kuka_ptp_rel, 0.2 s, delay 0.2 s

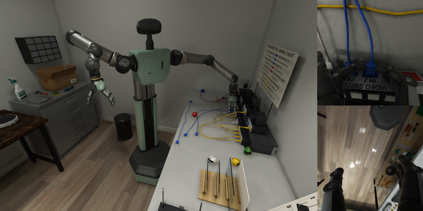R joints 32 129 -27 136 -72 30 56, 266 -471 346, 0 0 -100, 42 91 0, 126, tips 0 -75 145, 23 74 147, 0 74 147, -23 74 147. L joints 59 80 -94 63 -50 10 26, 393 703 15, 12 2 -99, -63 78 -5, 15, tips 0 19 128, 23 -103 129, 0 -13 131, -23 -101 131. Torso joints 799. Base. Camera 1191 -570 764, -77 43 -46, 49 87 -2

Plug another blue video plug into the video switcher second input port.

L: PTP_REL {A1 -0.06, A2 0.10, A3 0.03, A4 0.31, A5 0.06, A6 -0.13, A7 0.16}
L: GRIP(0.0)
SET_base({forward 0.2, left 0.2, turn_left -0.03})
